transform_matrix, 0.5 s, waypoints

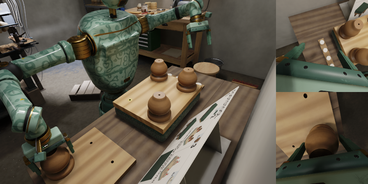R 381 -597 53, 1 1 -100, -13 -99 -1, 110. L 511 275 233, 41 -27 -87, -56 -83 -1, 110. Base. Camera 847 -623 568, -56 59 -58, 75 65 -7
right matrix: 0.991 -0.132 0.007 0.381 -0.132 -0.991 0.007 -0.597 0.006 -0.008 -1.000 0.053; gripper: 0.110
left matrix: 0.719 -0.564 0.407 0.511 -0.494 -0.826 -0.272 0.275 0.489 -0.005 -0.872 0.233; gripper: 0.110
base: 0.000 0.000 0.000

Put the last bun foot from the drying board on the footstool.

right matrix: 0.991 -0.133 0.008 0.380 -0.133 -0.991 0.007 -0.597 0.007 -0.008 -1.000 0.051; gripper: 0.070
left matrix: 0.719 -0.564 0.407 0.511 -0.494 -0.826 -0.272 0.275 0.489 -0.005 -0.872 0.232
